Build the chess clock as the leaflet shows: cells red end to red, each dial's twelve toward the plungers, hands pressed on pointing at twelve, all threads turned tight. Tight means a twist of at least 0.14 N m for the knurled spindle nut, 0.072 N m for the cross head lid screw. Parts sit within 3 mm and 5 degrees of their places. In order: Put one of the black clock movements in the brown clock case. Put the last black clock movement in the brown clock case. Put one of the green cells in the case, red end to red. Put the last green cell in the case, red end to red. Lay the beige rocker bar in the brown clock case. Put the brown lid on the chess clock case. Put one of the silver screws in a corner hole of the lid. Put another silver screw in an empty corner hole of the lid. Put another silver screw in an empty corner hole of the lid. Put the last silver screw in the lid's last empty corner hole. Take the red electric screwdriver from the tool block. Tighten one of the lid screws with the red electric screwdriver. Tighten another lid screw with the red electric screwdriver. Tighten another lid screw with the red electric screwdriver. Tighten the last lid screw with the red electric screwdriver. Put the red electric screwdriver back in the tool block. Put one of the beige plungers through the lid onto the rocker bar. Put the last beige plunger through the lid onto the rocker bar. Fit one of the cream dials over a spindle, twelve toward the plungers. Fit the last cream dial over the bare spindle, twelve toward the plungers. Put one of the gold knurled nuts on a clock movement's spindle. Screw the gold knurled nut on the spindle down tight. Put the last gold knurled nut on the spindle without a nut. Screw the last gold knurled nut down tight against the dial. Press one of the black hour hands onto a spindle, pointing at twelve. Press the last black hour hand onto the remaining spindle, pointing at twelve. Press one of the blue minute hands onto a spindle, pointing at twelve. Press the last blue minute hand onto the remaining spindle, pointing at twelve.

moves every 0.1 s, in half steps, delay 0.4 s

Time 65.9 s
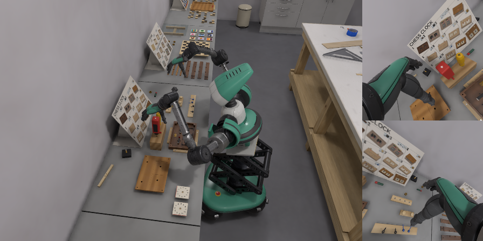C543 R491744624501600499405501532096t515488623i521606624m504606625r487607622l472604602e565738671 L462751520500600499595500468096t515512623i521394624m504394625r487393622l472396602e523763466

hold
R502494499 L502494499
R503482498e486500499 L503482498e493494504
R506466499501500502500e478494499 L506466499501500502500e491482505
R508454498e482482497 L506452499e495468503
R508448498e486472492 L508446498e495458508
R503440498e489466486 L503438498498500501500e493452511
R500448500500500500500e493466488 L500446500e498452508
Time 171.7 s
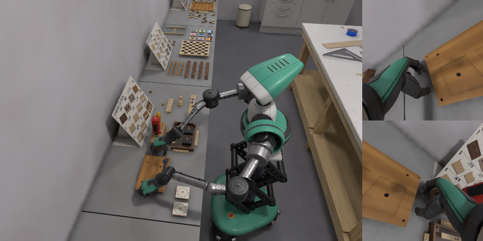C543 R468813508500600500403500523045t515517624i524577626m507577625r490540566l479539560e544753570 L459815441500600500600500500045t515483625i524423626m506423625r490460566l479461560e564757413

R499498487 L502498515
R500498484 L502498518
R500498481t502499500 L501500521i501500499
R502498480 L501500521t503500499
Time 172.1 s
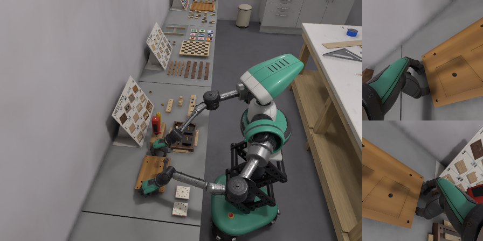C543 R467814505500600500403500523044t514517624i523577626m507577625r490540566l479539560e545754567 L460815443500600499600500501045t514483625i523423626m506423625r490460566l479461560e564758413

Rt505499501
R503498482t506499501 L500498519t505501500
Rt507499501 Li503501500
Rt508499500i503500499 Lt506502501
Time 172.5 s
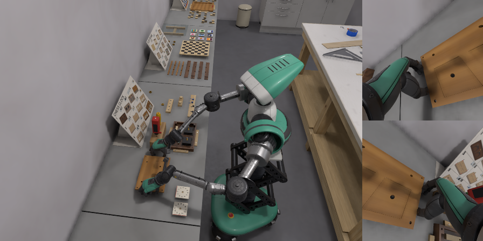C543 R467814505500600501403500524044t511517624i521577626m507577625r490540566l479539560e546754564 L460815444500600499600500502044t512482624i521423625m506423625r490460566l479461560e564758414

R506494482t509499500 L503496520t507502501
R511480484t510498500i504500499 L508482521i504502501
R522462486i504500500e490476522 L518464522t508502501i505502501
R548454490t511497501 L543452528t508503500
R575454496t512497501i505499501 L570454537t508503500i505502500
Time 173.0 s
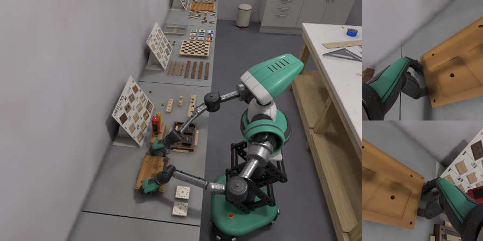C543 R467814505500600501403500524044t511518624i521577625m507577625r490540566l479539560e546754564 L460815444500600499600500502044t512482624i521422625m506423625r490460566l479461560e564758414

R591454507496496500500 L587456550t509502500i505502500
R591454522t513498500i505499500 L589458565
R573464547e498480585 L571468590i506502499
R552476569t513498500e506482595 L550482612t510502500
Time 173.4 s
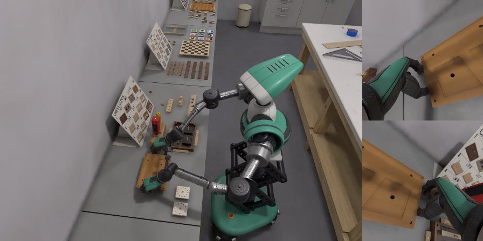C543 R472808506500600501403500524044t512518624i522577625m507577625r490540566l479539560e543750574 L466808444500600499600500503045t513483624i522423626m506423625r490460566l479461560e570754409

R531488584i505500500e514490595 L530492629e454518524
R518494590t513498500e521496592 L517498635t510502500
R511494591t513498500e528496591 L512496638503506498500i505502500
R513494590t514498500e534494590 L514498637t511502501
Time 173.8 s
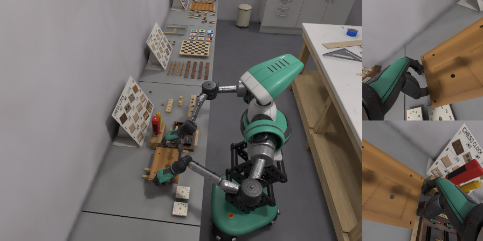C543 R488800516499600500403499524045t513517624i523577625m507577625r490540566l479539560e543746594 L481801454499600499600501503045t513483624i523423625m506423625r490460566l479461560e575751406

R515496589e541496585 L515498636
R513494590e547494581 L514496634
R511494591 L514496634t512502500
R512494589t514498500 L516498633
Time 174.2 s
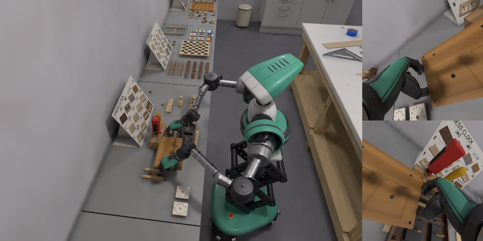C543 R491800539499600500403499524045t514517624i524577625m507577625r490540566l479539560e549746615 L484801477500600499600500503045t513483624i524423625m506423625r490460566l479461560e563756414

R511494580 L513496625t512501500
R510496566 L512496612
R507496545497494499500 L513496590i504501500
R506496525 L512496570t513501500
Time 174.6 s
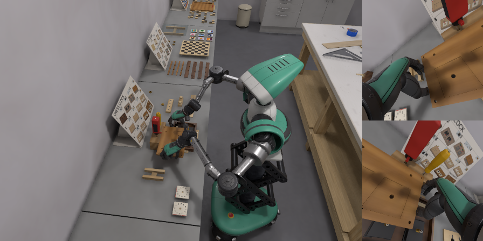C543 R493800561499600500403499524045t514517624i524577625m507577625r490540566l479539560e561745632 L486801499500600499600500503045t514484625i524424625m506423625r490460566l479461560e550762427

R506494501e510492508 L508496547503504501500
R505496485 L507496531
hold
hold
